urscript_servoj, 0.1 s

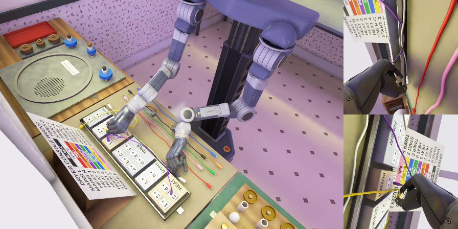R joints -3 24 -22 80 -27 -48 -27, 642 -130 83, 56 -60 -57, 74 68 0, 1, tips 15 35 124, 16 57 125, 6 44 68, -10 41 60, -22 40 54. L joints -1 10 -27 85 -55 -69 8, 527 215 32, 17 80 -57, -98 19 -3, 11, tips 15 -29 125, 15 -65 126, 7 -44 75, -10 -40 66, -21 -39 59. Torso joints 575. Base. Camera 883 437 920, -47 -41 -78, -71 70 7
servoj([-0.0467, 0.4185, -0.3831, 1.3910, -0.4731, -0.8445, -0.4733]) # right
rq_move(252) # right
set_thumb([0.015, 0.035, 0.124]) # right
set_index([0.016, 0.057, 0.125]) # right
set_middle([0.006, 0.044, 0.068]) # right
set_ring([-0.010, 0.041, 0.060]) # right
set_little([-0.022, 0.040, 0.054]) # right
servoj([-0.0099, 0.1811, -0.4721, 1.4886, -0.9622, -1.1969, 0.1396]) # left
rq_move(227) # left
set_thumb([0.015, -0.029, 0.125]) # left
set_index([0.015, -0.065, 0.126]) # left
set_middle([0.007, -0.044, 0.075]) # left
set_ring([-0.010, -0.040, 0.066]) # left
set_little([-0.021, -0.039, 0.059]) # left
set_torso([0.575])
set_base([0.000, 0.000, 0.0000])

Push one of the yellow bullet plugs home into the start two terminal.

servoj([-0.0587, 0.4435, -0.3674, 1.3859, -0.4458, -0.8971, -0.4470]) # right
rq_move(255) # right
set_thumb([0.016, 0.042, 0.122]) # right
set_index([0.017, 0.051, 0.123]) # right
set_middle([0.006, 0.044, 0.066]) # right
set_ring([-0.010, 0.041, 0.059]) # right
set_little([-0.021, 0.040, 0.054]) # right
rq_move(226) # left
set_thumb([0.014, -0.028, 0.124]) # left
set_little([-0.021, -0.040, 0.059]) # left
set_base([0.000, 0.000, -0.0001])
